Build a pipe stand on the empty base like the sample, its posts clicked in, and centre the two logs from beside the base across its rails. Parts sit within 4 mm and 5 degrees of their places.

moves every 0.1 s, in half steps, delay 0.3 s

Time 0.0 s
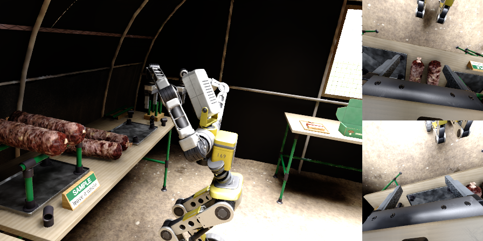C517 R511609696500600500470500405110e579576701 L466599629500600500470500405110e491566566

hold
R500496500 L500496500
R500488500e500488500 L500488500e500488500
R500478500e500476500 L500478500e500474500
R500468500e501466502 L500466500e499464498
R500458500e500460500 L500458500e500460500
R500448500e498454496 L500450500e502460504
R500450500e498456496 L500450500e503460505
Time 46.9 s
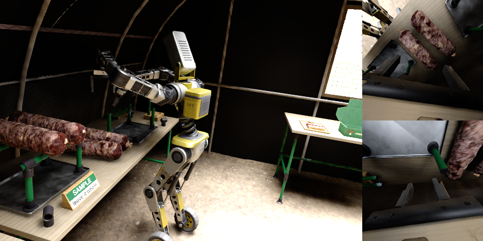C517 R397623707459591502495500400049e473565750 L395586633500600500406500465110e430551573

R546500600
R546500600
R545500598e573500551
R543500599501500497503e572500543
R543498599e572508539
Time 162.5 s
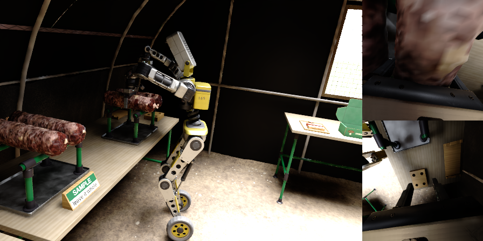C517 R434581800500600500404500527049e489557834 L422623704500600500474500404108e451549640

L501404502
L505396496e526456499
L514398487e531456492
L526404472e534462475
L537412458e538466460
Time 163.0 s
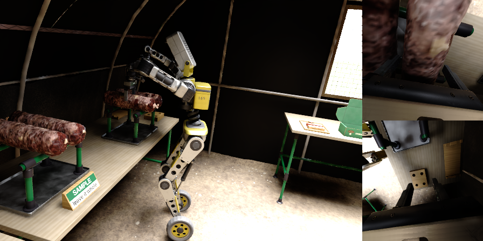C517 R433581799500600500404500527049e489557834 L422607704499600500474500403108e454544639

L541418452e541470456
L540424454e539474461
L534438464e532480469
L525456473e524488480
L513478485
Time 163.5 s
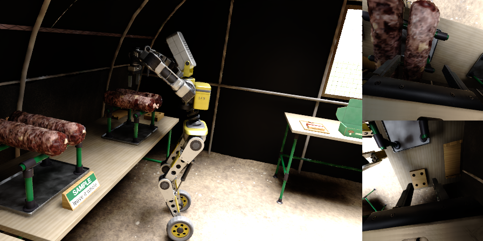C517 R433581799500600500404500527049e489557834 L430581695499600500474500404108e464533632

hold
L500500500
hold
hold
hold
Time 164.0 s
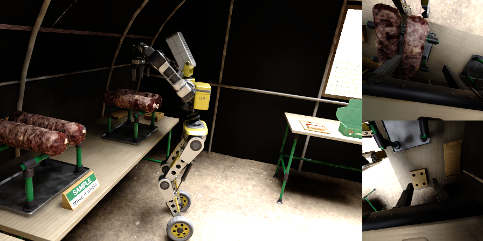C517 R433581799500600500404500527049e489557834 L435571689499600500474500404108e469530627

hold
hold
hold
hold
hold
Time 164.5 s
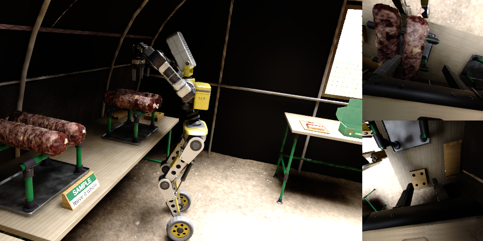C517 R433581799500600500404500527049e489557834 L435571689499600500474500404108e469530627

hold
hold
hold
hold
hold
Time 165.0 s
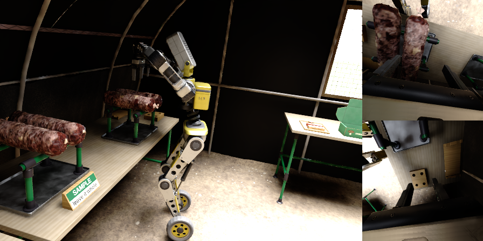C517 R433581799500600500404500527049e489557834 L435571689499600500474500404108e469530627

done
